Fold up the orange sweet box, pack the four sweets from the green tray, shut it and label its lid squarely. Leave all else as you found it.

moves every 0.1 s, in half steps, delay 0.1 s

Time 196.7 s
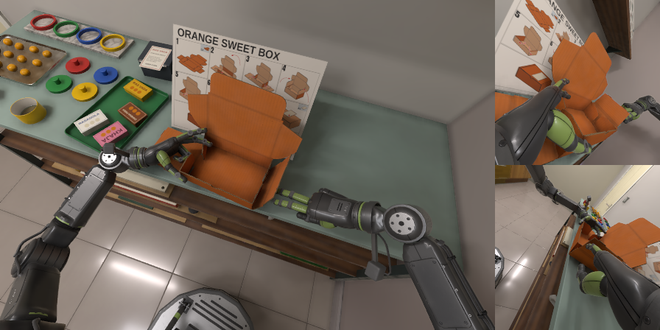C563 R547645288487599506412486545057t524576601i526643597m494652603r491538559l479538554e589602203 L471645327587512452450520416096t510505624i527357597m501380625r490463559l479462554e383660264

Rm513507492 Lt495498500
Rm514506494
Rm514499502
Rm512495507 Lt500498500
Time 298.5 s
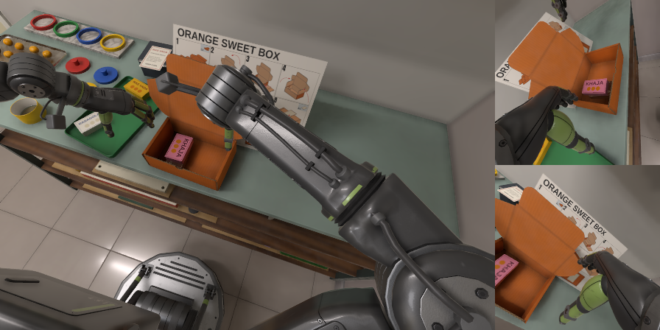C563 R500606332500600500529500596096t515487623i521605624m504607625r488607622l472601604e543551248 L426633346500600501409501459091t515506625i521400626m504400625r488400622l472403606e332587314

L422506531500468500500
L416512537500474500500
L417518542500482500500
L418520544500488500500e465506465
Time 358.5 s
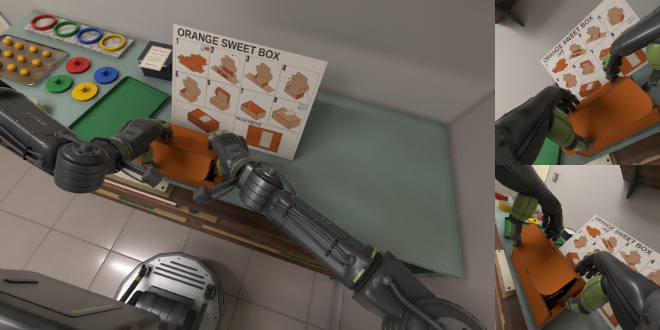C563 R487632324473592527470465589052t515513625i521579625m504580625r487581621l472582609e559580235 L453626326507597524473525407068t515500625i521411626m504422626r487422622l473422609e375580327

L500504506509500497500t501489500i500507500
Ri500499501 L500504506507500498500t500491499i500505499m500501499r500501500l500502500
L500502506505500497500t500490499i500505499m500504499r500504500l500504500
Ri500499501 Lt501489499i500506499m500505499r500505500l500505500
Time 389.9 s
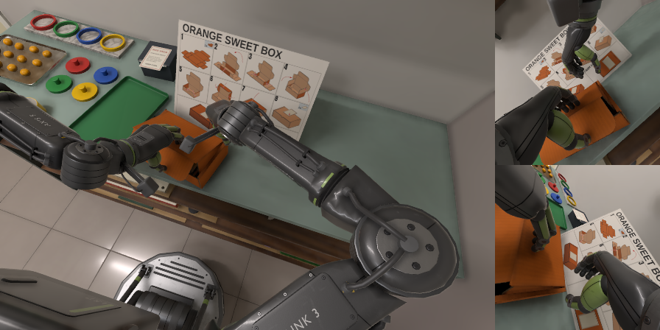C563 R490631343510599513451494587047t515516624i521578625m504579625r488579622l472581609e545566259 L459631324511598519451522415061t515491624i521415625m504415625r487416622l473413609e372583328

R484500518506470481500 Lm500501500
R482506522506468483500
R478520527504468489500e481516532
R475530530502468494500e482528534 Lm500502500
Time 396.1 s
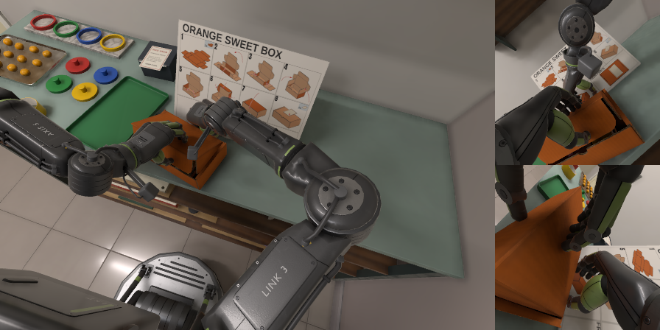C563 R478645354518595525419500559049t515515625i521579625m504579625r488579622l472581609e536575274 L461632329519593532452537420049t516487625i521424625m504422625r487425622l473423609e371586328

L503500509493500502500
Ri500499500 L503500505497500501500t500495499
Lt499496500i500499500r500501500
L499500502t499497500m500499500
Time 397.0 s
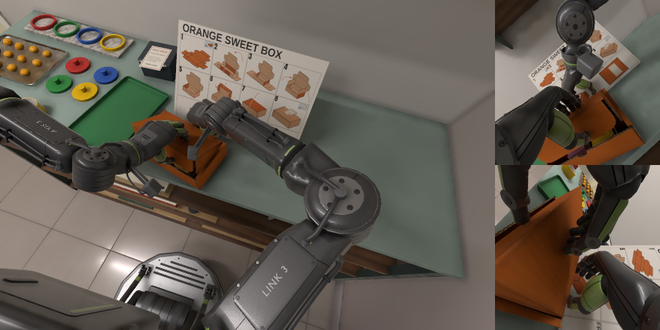C563 R478645354518595525419500559048t515515624i521578625m504579625r488579622l472581609e536575274 L461633330519593532452537420051t516488624i521422625m504422625r487427622l473425609e371586328

L491512489518500489500t500493500i500502500
Rt503501501 L491512489518500489500t500495500i500501500
L493512489516500491500t499497500e508516503
L494508492505500497500t499499500i500499500m500499500
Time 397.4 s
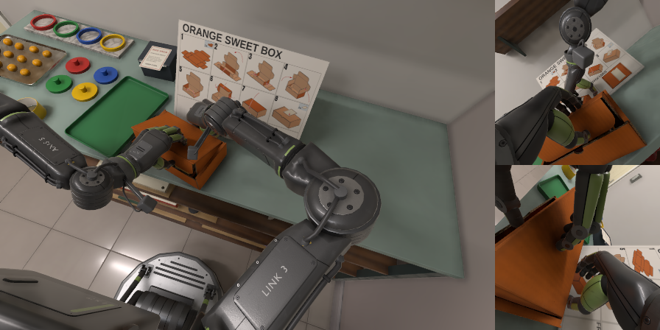C563 R478645354518595525419500559049t515515624i521579625m504579625r488579622l472581609e536575274 L460635329526586543456551426047t516485625i521424625m504423625r487426622l473425609e371591328

L497504497495500503500t499500500
L498502499492500506500
L498502499492500506500
L497502495490500505500t499500500
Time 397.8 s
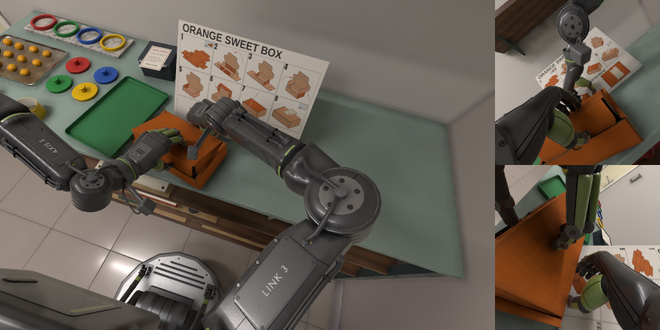C563 R478645354518595525419500559049t515515625i521579625m504579625r488579622l472581609e536575274 L460636328525588541455548425049t516486625i521422625m504422625r487426622l473425609e372591328

L493500489490500505500r500501500
L492500487492500506500
L492500487494500504500t500499500i500499500r500495499l500494500
Rt499500500 L495500490495500503500r500495499
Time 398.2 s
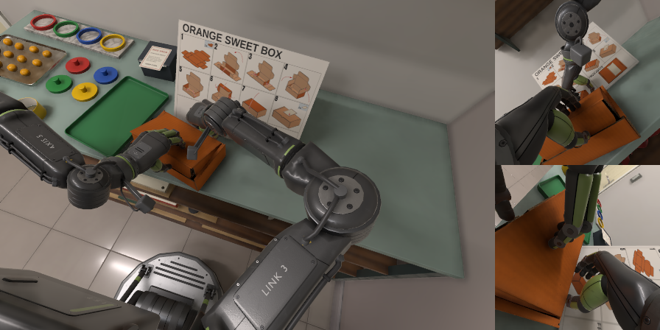C563 R478645354518595525419500559048t518516625i521579625m504579625r488579622l472581609e536575274 L459636326521591536453542422050t515486625i521421625m504421625r487425622l473425609e371590328

Rt498499500 L497500495i500501500r500495499
Lr500499500
Rt498499500 L499498497500500500500m500503500
R499498497
L501500496i500502500
Lm499503500
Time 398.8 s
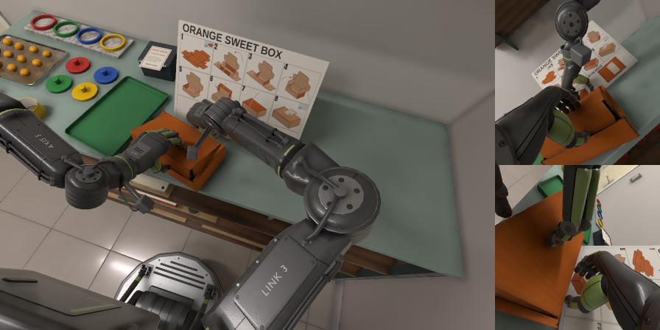C563 R478645354518595525419500559049t515515625i521579625m504579625r488579622l472581609e536575274 L458636326521591535453540421050t515485625i521421625m504420626r487421621l473419609e371589328

hold
hold
L497502497490500505500m500504499
L497504497482500511500
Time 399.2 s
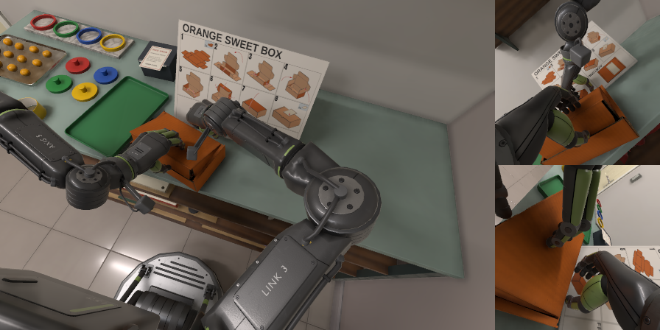C563 R478645354518595525419500559049t515515625i521579625m504579625r488579622l472581609e536575274 L458636326520592534453540421049t515485625i521421625m503420626r487421621l473419609e371589328

L497504497479502512500
L497502495479502512500m501504499
L497500495487500508500
Li500499500m501505499
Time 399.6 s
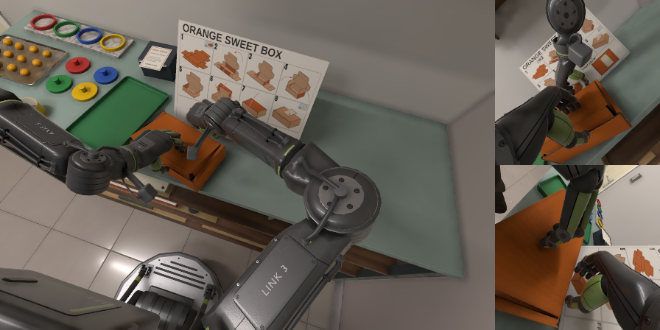C563 R478645354518595525419500559049t515515625i521579625m504579625r488579622l472581609e536575274 L458637325512597520449523417049t515485625i521422625m504421625r487421621l473419609e370587328

hold
hold
L497504497496500501500
L497508495492500504500m500504500
L497510495492500504500
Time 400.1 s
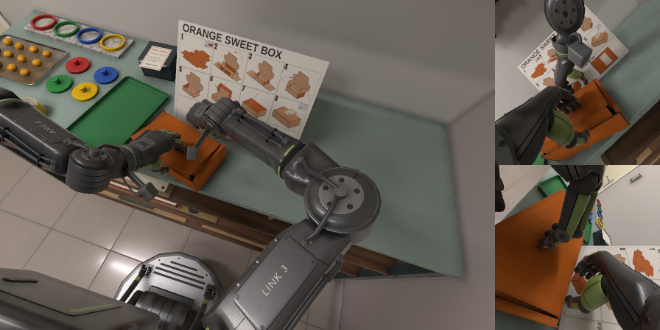C563 R478645354518595525419500559049t515515625i521579625m504579625r488579622l472581609e536575274 L458637324511598518449521416049t515485625i521421625m504422625r487421621l473419609e370587328

L497508495492500504500
L497506497
hold
hold
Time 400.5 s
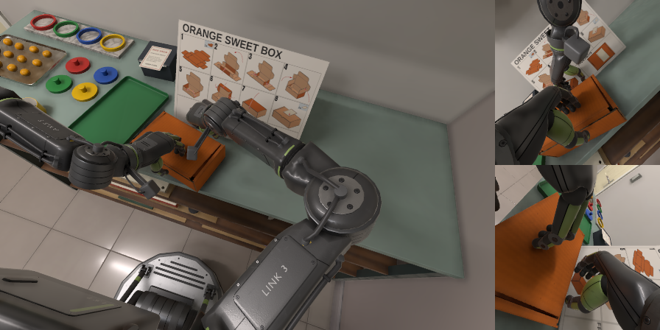C563 R478645354518595525419500559049t515515625i521579625m504579625r488579622l472581609e536575274 L457639324509599513449516416048t515485625i521421625m504423625r487421621l473419609e370588328

hold
L498502499m500502500
L499506497499500502500
L499510497e502498501
L499512497497500501500
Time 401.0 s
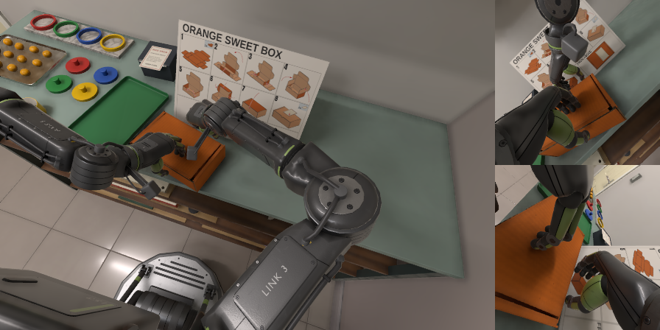C563 R478645354518595525419500559049t515515625i521579625m504579625r488579622l472581609e536575274 L457640323508599513449515416048t515485625i521421625m504423625r487421621l473419609e371588328

L499510497m499501500
L497510497497500501500
L497512497497500501500
L496512499497500501500m500501500
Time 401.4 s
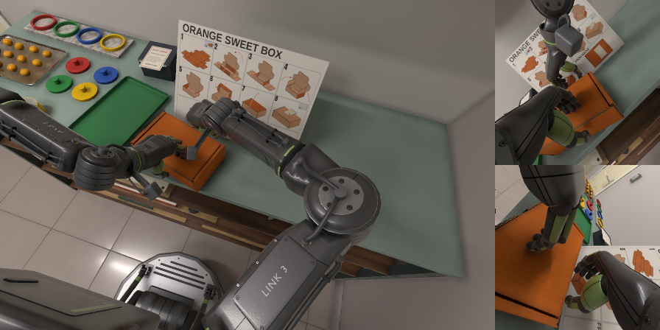C563 R478645354518595525419500559049t515515625i521579625m504579625r488579622l472581609e536575274 L457643323507599512448514415048t515485625i521421625m503423625r487421621l473419609e371589328

L496510499
L498498499500500500500m500500501
hold
Li500501500m501500500
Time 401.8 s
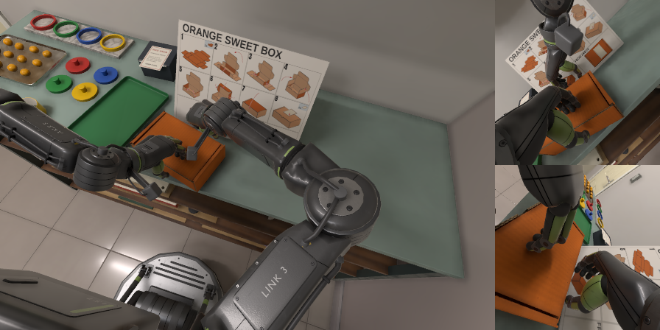C563 R478645354518595525419500559049t515515625i521579625m504579625r488579622l472581609e536575274 L457643323507599512448514416048t515485625i521421625m504423625r487421621l473419609e371589328

hold
Lm501499500
Lm500499501
Rt500501500i500499500m500499500r500499500 Lm500499501
R505476491500502500500t500505500i500495500m500495500r500495500l500496500 L499494497m500498501
R513444481500506500500 L499486496
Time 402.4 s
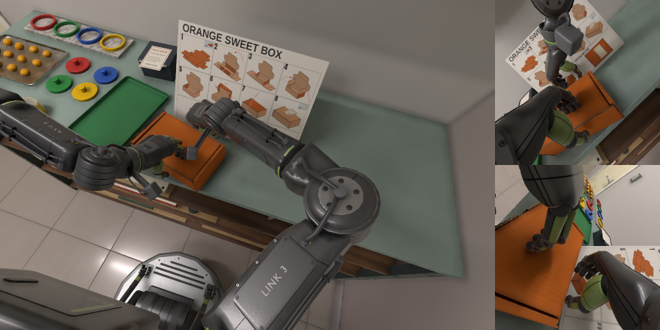C563 R478645354518595525419500559049t515515625i521579625m504579625r488579622l472581609e536575274 L457643323507599512448514416048t515485625i521422625m504423625r487421621l473419609e371589328

R523434468500512500500t500505500i500495500m500495500r500495500l500496500 L501482492503500499500m500499500
R539448454500516500500t500505500i500495500m500495500r500495500l500496500 L504488489508500496500
R550460445500520500500t500504500i500495500m500495500r500495500l500496500e534470442 L509496486513500494500
R554468444500520500500t500505500i500495500m500495500r500495500l500495500e535476438 L515504480518500489500
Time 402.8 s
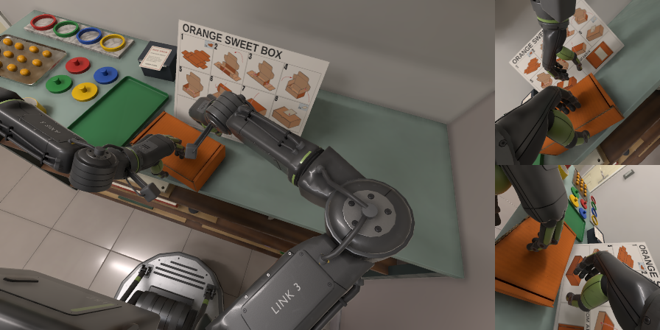C563 R483634348520595524424500565037t515521625i521573625m504572625r488573622l472576609e541569266 L457640322509599514449516416049t515485625i521422625m504421626r487421621l473419609e371588328

R554470444500520500500t500505500i500495500m500495500r500495500l500495500e534486437 L521508475524500485500
R554470444498520499500t500505500i500495500m500495500r500495500l500495500 L526510473529500482500
R539478458498516499500t500506500i500495500m500495500r500495500l500495500 L527510469531500483500
R515488482t500506500i500495500m500495500r500495500l500495500 L525510468531500483500
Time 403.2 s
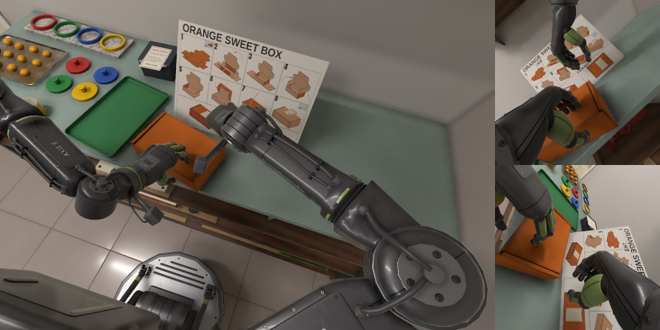C563 R496627336523595520435500576024t515527625i521566625m504566625r488566622l472570609e549565251 L462642318518593531451536420049t515485625i521422625m504421626r487421621l473419609e380593328

Rt500505500i500495500m500495500r500495500l500494500 L518508478522500486500e546520494
R496498501t500506500i500494500m500495500r500495500l500494500 L505502491509500492500e523506495
Rt500506500i500494500m500495500r500495500l500494500 L499498497
Rt500506500i500494500m500495500r500495500l501494500
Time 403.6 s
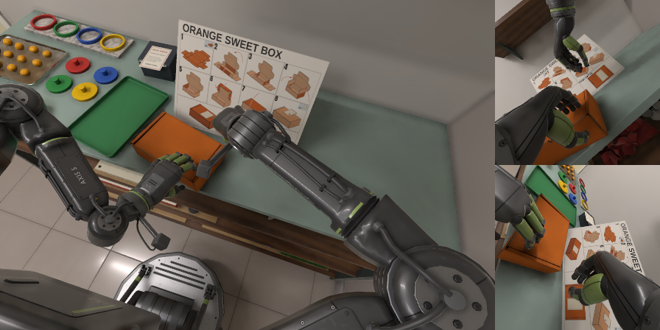C563 R498626333524595519438500578012t515533625i521560626m504560625r488560622l472563609e550565249 L467643314527585545456553427049t515485625i521422625m504421626r487421621l473419609e390597327

Rt500506500i500494500m500495500r500494500l501494500
Rt500506500i500494500m500495500r500494500l500494500
Rt500506498i500496499m500498499
Rt501518493i499489496m500495498
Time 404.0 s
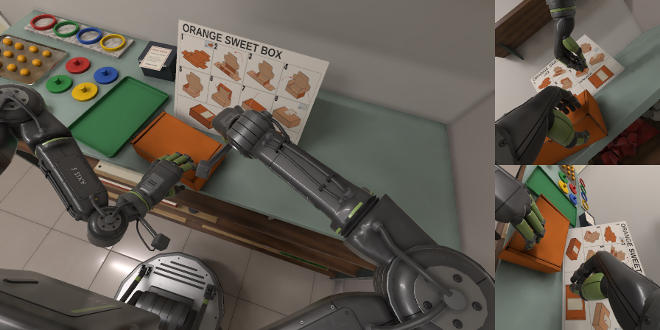C563 R498626333524595519438500578000t515540625i521553626m504553626r488553622l472555610e550565249 L467643314527585545456552427049t515485625i521422625m504421626r487421621l473419609e390597327

Rt503528486i499483492m501492496
Rt503523491i499488495m501494498
Rt503512496i501495498m500498500
Rt503503499i504499500m499501501
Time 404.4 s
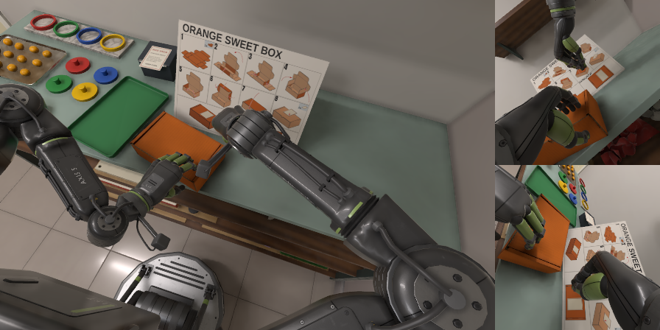C563 R498626333524595519438500578000t512543624i517550625m505550624r488551622l472553609e550565249 L467643314527585545456552427049t515485625i521422625m504421626r487421621l473419609e390597327

Rt501501499i502499499
Rt501501499 L499496502
Rt501503499i500498499m500499500 L504496508
L506498513
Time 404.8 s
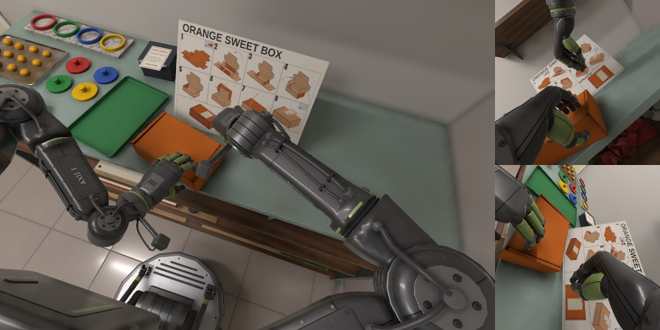C563 R498626333524595519438500578000t514543624i522552626m504551625r488551622l472553609e550565249 L467643314527585545456552427049t515485625i521422625m504421626r487421621l473419609e390597327

Ri499497499m501499499 L508498515
L508498513
L506496513
L508496513t500499500
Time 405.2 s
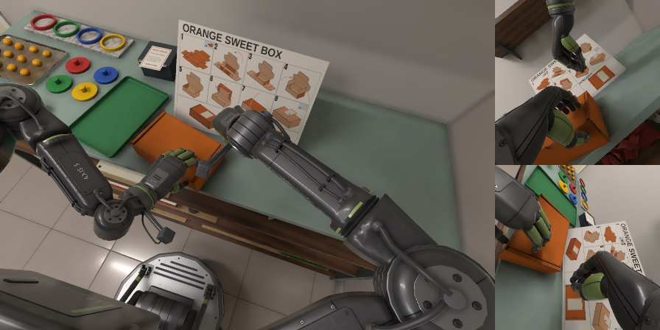C563 R498626333524595519438500578000t514543624i522552626m504551625r488551622l472553609e550565249 L469643318527585545456552427049t515486625i521422625m504421626r487421621l473419609e389597327

L508498515
L508498515e500492500
L508498515t500497500
L504498512
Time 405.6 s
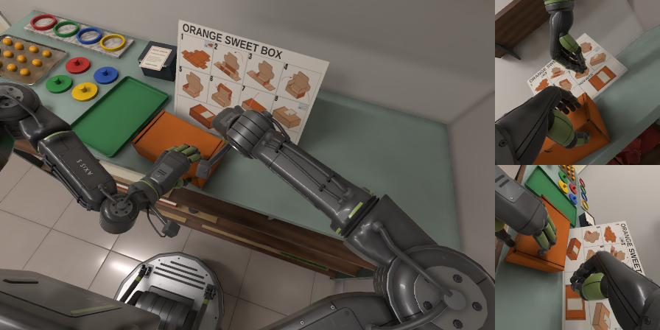C563 R498626333524595519438500578000t514543624i522552626m504551625r488551622l472553609e550565249 L472643321527585545456552427050t515487625i521422625m504421626r487421621l473419609e389596327

L501498504t500496499
hold
L498498499t499497499
hold
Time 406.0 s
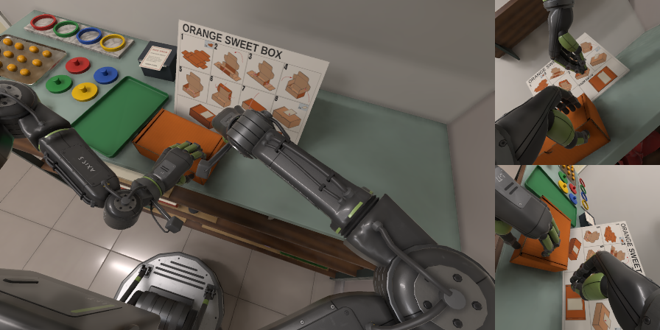C563 R498626333524595519438500578000t514543624i522552626m504551625r488551622l472553609e550565249 L472643323527585545456552427048t516485624i521422625m504421626r487421621l473419609e389595327

R499498497 L493482496t499500500i500511500m500511499r500510500l500510500
R501496496 L484446491i500512500m500513500r500512500l500511500e488468504
R504496493e501498498 L470424494497500501500t500501501i500511500m500512500r500512500l500511500e469450504
R507496492e503502491 L453426509490498505500t501488499i500502499m500500499r500504500l500504500e442446504
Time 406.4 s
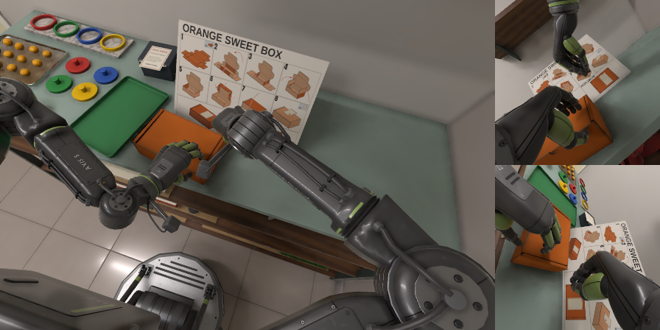C563 R499626333524595519438500578000t514543624i522552626m504551625r488551622l472553609e550565248 L471638322527585545456552427039t515484624i521430626m504430625r487429621l473427609e387592327

R505496491 L439444526484496509500t500497500i500502500m500502500r500503500l500503500e415454501
R504496493 L430460540479496512500t500489500e398466496
R504496493 L427472549475496513500t501489498i499508498m500506499e394476488
R506496494 L425478553474496515500t500497500i500501500m500501500e399476481
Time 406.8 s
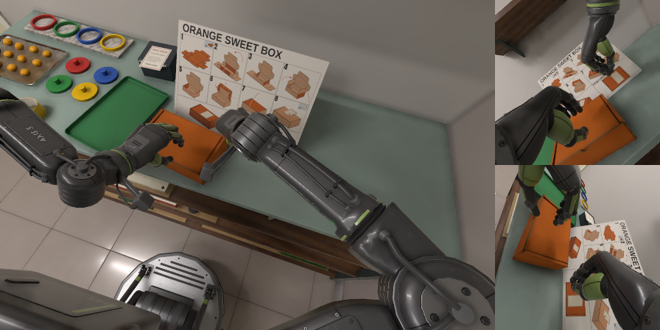C563 R500626332524595519438500578000t514543624i522552626m504551625r488551622l472553609e551565246 L459626327521591536454541421029t515478624i521434625m504434625r487434621l473432609e371582327

R506498494 L425480553474496515500t500498500i500501500m500501500e407480475
R507496492 L426478551474494515500t501487497i500505499m500503499e420482473
R508496490502502501500 L425478553477494513500t500499500i500499500m499500500
R508498488503506505500 L431484555482494511500t500502501i500497501m500498500
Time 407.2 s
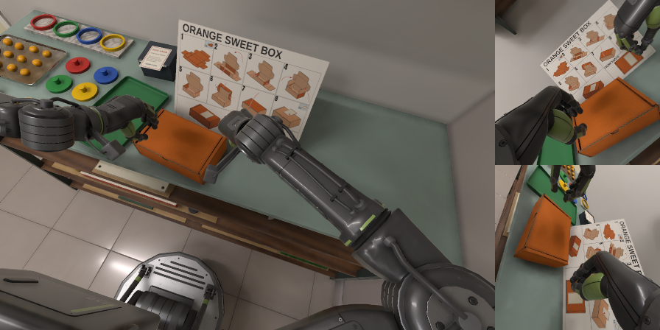C563 R502625331524595519438500578000t514543624i522552626m504551625r488551622l472553609e552566244 L442622338509598517454519413017t515469623i521439625m504437625r487435621l473433609e350578322

R506502487505512510500 L437490561489494507500t499507502
R500504487508518515500 L448494569504492501500
R496508486509522518500 L459502573516490495500
R494510487509526518500 L472510571526490492500
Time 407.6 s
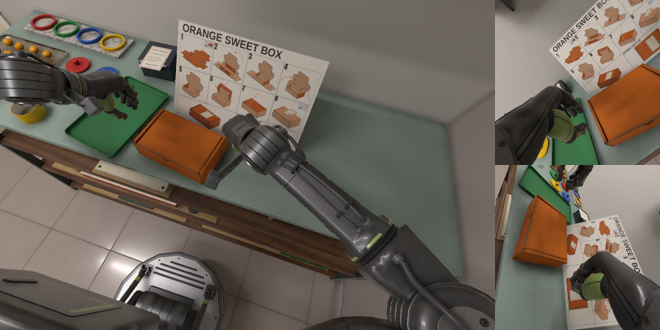C563 R503626328519596521445493583000t514543624i522552626m504551625r488551622l472553609e555568240 L429619352504599510458511410021t515471624i521436626m504435625r487435621l473433609e339579317

R494510487510526520500 L482512568530490491500e485522495
R494510487510526520500 L485512565533490490500e489524496
R492512487510526520500 L486512561534490488500e492528497
R492510487510526520500 L485514563534490488500
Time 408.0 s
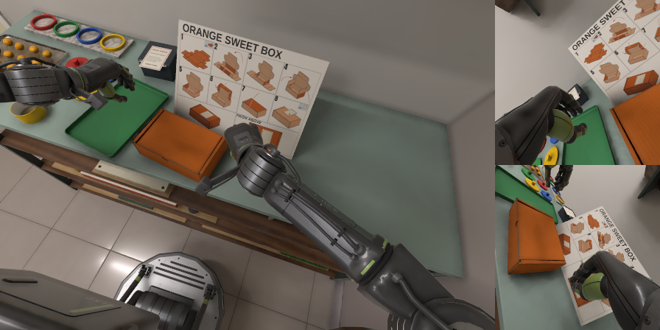C563 R502628326509596525465479591000t514543624i522552626m504551625r488551622l472553609e557574236 L424622369509595531466533412021t515471624i521436626m504435625r487435621l473433609e335584316

R492510487511528523500 L485514565534492488500
R491510489511528523500 L487516565532492487500
R492508491509522518500 L487514565531490489500
R497504495 L487512563533490490500
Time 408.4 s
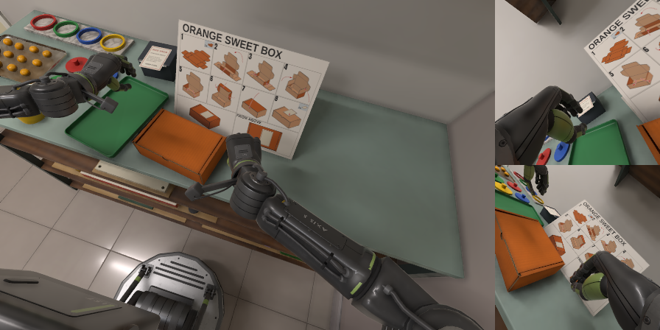C563 R500631324500595533488468594000t514543624i522552626m504551625r488551622l472553609e559581234 L421625384515583554476556420021t515471624i521436626m504435625r487435621l473433609e334592316

R499500497 L490510549528494491500
L494504523
hold
hold
